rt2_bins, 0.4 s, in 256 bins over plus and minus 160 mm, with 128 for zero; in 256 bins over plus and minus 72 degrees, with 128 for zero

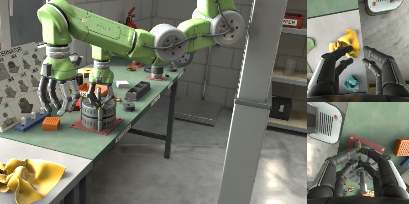R 446 45 115, 0 0 -100, 93 37 0, 9, tips 18 -12 146, 18 13 146, -18 6 146, -18 -5 147. L 393 412 241, 0 0 -100, -99 17 0, 23, tips 18 20 147, 18 -20 147, -18 -19 147, -18 19 147. Base. Camera -107 1170 614, 27 -90 -36, -95 -31 8

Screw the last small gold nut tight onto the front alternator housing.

0 133 132 128 129 128 175 222 128 123 129 128 134 129 128 135 129 128 121 129 128 128 128 128 128 128 208 128 128 128 128 128 128 128 128 128 128 128 128 128 128 128
